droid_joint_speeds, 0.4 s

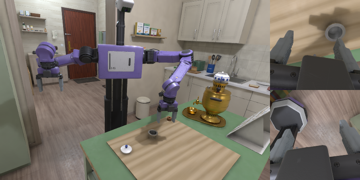R joints 141 114 56 132 -35 -148 83, 320 -430 284, 0 0 -100, 0 -100 0, 94. L joints 102 42 58 97 -62 -78 66, 517 209 139, 0 1 -100, -11 -99 -1, 83. Torso joints 835. Base. Camera 1169 -183 578, -90 26 -34, 26 96 6

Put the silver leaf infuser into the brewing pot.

[-0.01, -0.01, 0.02, 0.00, 0.02, -0.01, 0.01, 0.00, -0.17, -0.28, -0.06, -0.02, -0.20, 0.24, 0.19, 0.12, -0.004, 0.000, 0.000, 0.000]
